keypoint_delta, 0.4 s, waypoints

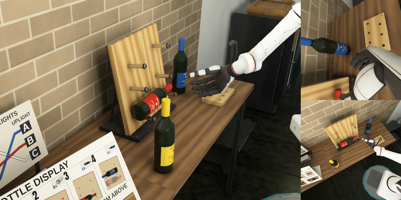R 220 742 1611, -96 27 9, 25 70 67, 104, tips 21 4 176, 30 129 178, 5 129 178, -18 130 173, -39 132 153. Base. Camera 897, 1 47 88, 100 -2 0

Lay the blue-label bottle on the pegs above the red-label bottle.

R522501549494549517525457576t500500500i500500500m500500500r500500500l500500500 B500500500
